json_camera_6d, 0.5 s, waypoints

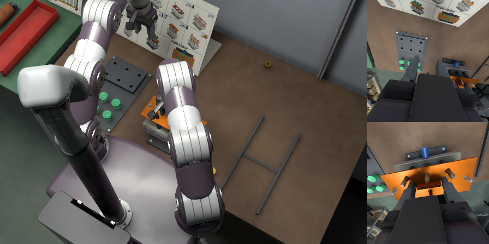R -35 -20 1584, 3 46 89, 86 45 -26, 70. L -136 -319 1617, 3 47 88, 86 44 -26, 46. Base. Camera 1573, -3 -46 -89
{"right": {"position": [-0.035, -0.020, 1.584], "rotation": [0.517, -0.767, 0.380, 0.856, 0.445, -0.264], "gripper": 0.070}, "left": {"position": [-0.136, -0.319, 1.617], "rotation": [0.515, -0.766, 0.385, 0.857, 0.443, -0.263], "gripper": 0.046}, "base": [0.000, 0.000, 0.000]}

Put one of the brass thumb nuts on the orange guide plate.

{"right": {"position": [-0.035, -0.029, 1.567], "rotation": [0.517, -0.767, 0.381, 0.855, 0.446, -0.264], "gripper": 0.070}, "left": {"position": [-0.136, -0.319, 1.617], "rotation": [0.515, -0.766, 0.384, 0.857, 0.444, -0.263], "gripper": 0.046}, "base": [0.000, 0.000, 0.000]}
